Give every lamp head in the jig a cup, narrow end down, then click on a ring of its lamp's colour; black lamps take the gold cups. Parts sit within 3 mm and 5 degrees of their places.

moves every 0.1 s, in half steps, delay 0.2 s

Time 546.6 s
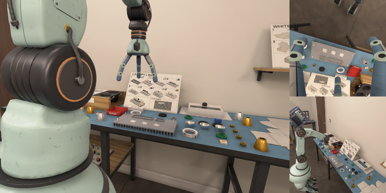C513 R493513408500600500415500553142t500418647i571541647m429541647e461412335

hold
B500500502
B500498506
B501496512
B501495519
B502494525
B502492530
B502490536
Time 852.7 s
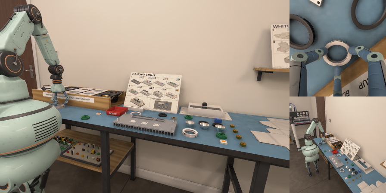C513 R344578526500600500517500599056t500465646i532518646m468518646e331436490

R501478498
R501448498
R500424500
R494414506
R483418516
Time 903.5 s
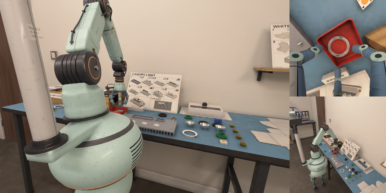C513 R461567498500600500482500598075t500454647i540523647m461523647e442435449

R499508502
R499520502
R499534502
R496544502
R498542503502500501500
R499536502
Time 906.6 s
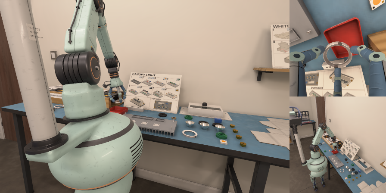C513 R460558498523597501465507593068t500458647i536521646m464521647e434431444

R483466501498478468500
R469480500498478468500
R458492500497476470500
R451500503497476470500
R448502503497478470500
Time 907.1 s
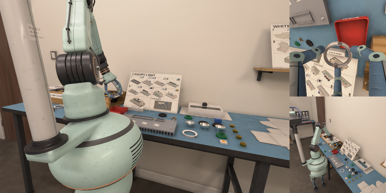C513 R456549499549587507450522584068t500458647i536521646m464521647e425428438

R447502502497478470500
R448504501497478470500
R448504501497478470500
R448504501497476470500
R448504501497476470500
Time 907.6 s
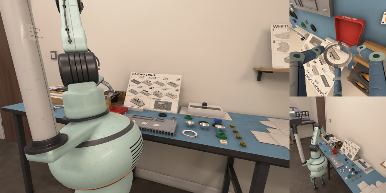C513 R442549499569570517442540571068t500458647i536521646m464521647e412433439

R448504501497476470500
R448504501497478470500
R451504500497478470500
R451504500497476470500
R450504502499476471500
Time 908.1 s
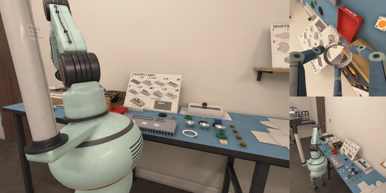C513 R428550500581549533442558557068t500458647i536521646m464521647e397442441

R448504501499478471500
R451504500497478470500
R450504502497476470500
R450504502497476470500
R451504500498476468500
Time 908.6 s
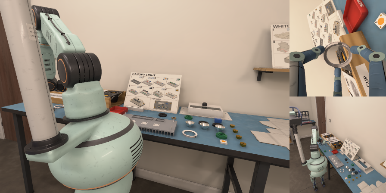C513 R414550500582527550450575543068t500458647i536521646m464521647e384452441

R451502500497478470500
R451502500497478470500
R451504500499476471500
R450504502499476471500
R451504503497476470500
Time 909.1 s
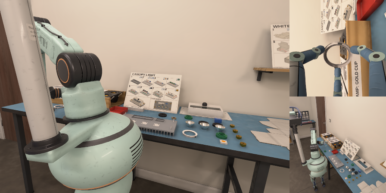C513 R400550501574505567465588531068t500458647i536521646m464521647e374463438

R452504501497476470500
R453504499497476470500
R460510501497476470500
R468518502499476471500
R483532501499476471500
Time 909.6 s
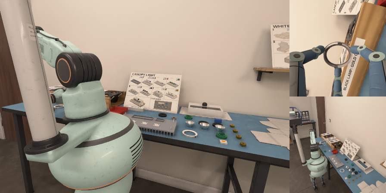C513 R386551502557489582485596524068t500458647i536521646m464521647e367472436

R494542499499478471500
R498544499499482476500
R502540501499488483500
R502534501499492490500
R503528499
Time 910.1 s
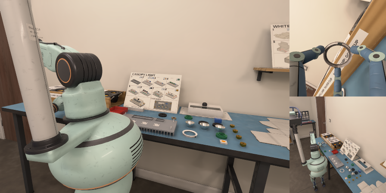C513 R382560502536478591505598521068t500458647i536521646m464521647e364486438

R500518500
R500510500
hold
hold
hold
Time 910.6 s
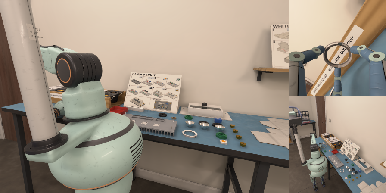C513 R382566502533477592508597521068t500458647i536521646m464521647e363493439

Rt500503499i496498499m504497499
Rt500501500i499500500m501500500
Rt500498500i502501500m498501500
Rt500496500i504502500m496502500
Rt500489500i510505500m491505500
Rt500486500i513507500m487507500
Rt500490500m490506500
hold
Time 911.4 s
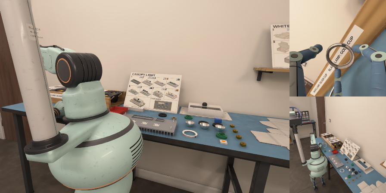C513 R382566502533478592507597521084t500449647i543524647m457525647e363493439

hold
hold
hold
hold
hold
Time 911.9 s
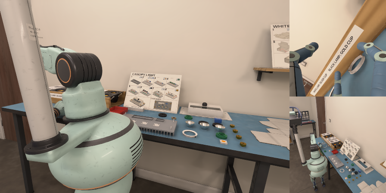C513 R382566502533478592507597521100t500442647i550529647m450529647e363493439

hold
hold
hold
hold
hold
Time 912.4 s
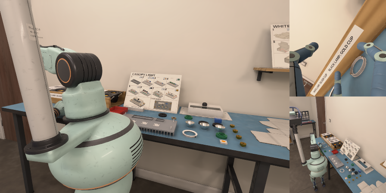C513 R382566502533478592507597521100t500442647i550529647m449529647e363493439

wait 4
R498492499t500507500i490495500m510494500
R500482500498502503500
R499478502493504507500t500505500i496498500m504498500
R500480504488506512500t500501500i497498500m503498500
R500486504483510520500
R499496506480514525500t500504500
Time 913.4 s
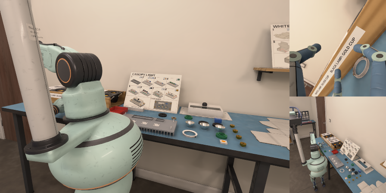C513 R382562502535482592504598518084t500448647i543525647m457525647e364488438

R500500507477516526500t500501500
R499502509476514527500t500504499i494497499m506497499
R499502509478514529500t500502500i499500500m501500500
R500500507476514527500t500504500i496498500m504498500
R500500507476514527500t500501500i503501500m498501500
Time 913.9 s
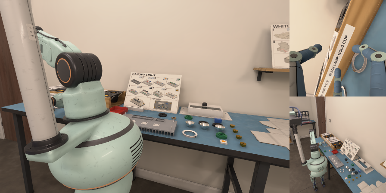C513 R382562504547510588481598499075t500452646i538522646m461522646e367472435

R499502509476514527500
R499502509477514526500
R501502510477514526500
R501502510476514527500
R502502508476514527500
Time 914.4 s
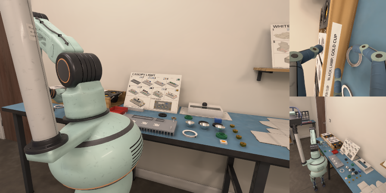C513 R382564506552541575456588482077t500453646i540523646m460523647e374459435

R502502508476514527500
R501502510476514527500
R501502510477514526500
R502502508477514526500
R502502508476514527500
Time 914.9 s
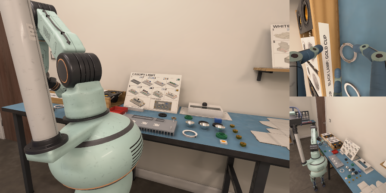C513 R382565508547568556433569472077t500453646i541523646m460523647e383449436

R501502510476514527500
R501504510476514527500
R502504508476514527500
R502502508476514527500
R502504508476514527500
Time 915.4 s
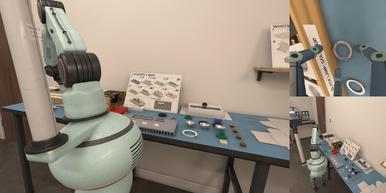C513 R382566510533588534415543470077t500453646i541523646m460523647e392445440

R501504510478514529500
R502504508478514529500
R500504507477514526500
R500504507478512524500
R500504507484508518500
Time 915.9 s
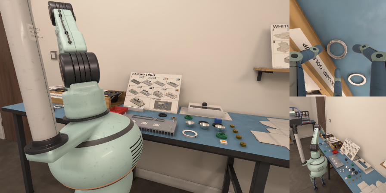C513 R382567512511599511404514477077t500453646i541523646m460523647e400445446

R500502504491506511500
R499500502497504505500
hold
hold
hold
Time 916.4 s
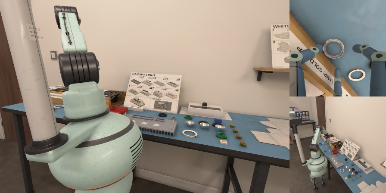C513 R382568513500600500402500482077t500453646i541523646m460523647e404447451

hold
R501500498
hold
R501502498
hold
R500500500
Rt500497500i503502500m497502500
R501506503
R501516506
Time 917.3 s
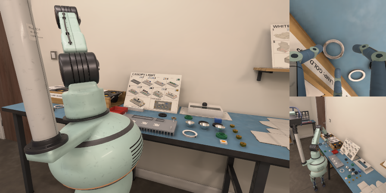C513 R382568513500600500402500482078t500453646i541523646m460523647e404447451

R504528509
R503536511
R502540508
R500538504
R499530502
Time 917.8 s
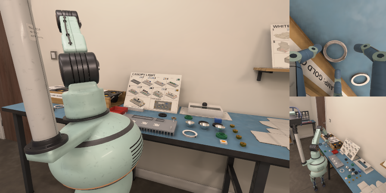C513 R383575515500600500402500482083t500451646i544525646m457525647e403451454

R500522500
R501514498
R500506500
hold
hold
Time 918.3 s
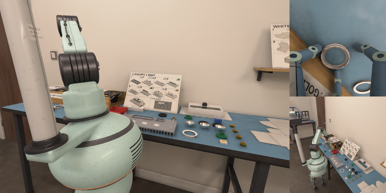C513 R383581515500600500402500482083t500450646i544525646m457525646e402456457

Rt500512500i489494500m510494500
hold
Rt500507500i494497500m506497500
Ri496498499m504497499
Rt500505499i492495498m509495498
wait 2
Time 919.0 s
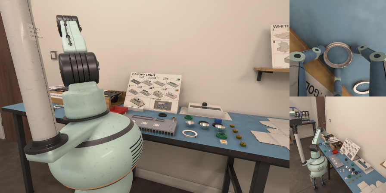C513 R383581515500600500402500482069t500458647i537522646m463521647e402456457

hold
R500496500
R501488498
R499468497499500502500
R499450497
R499430497
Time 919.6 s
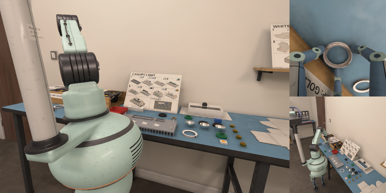C513 R383579515500600500402500482068t500459647i537521646m463521646e402455457

R499418497
R499414502
R494420510
R484442530
R474464550
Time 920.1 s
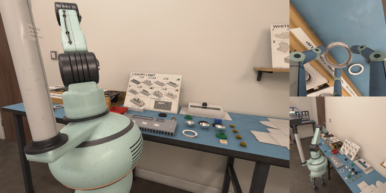C513 R382559515499600500402499482068t500458647i537521646m463521646e406444449

R465484568
R461496575
R465506568
R474512550
R485518528
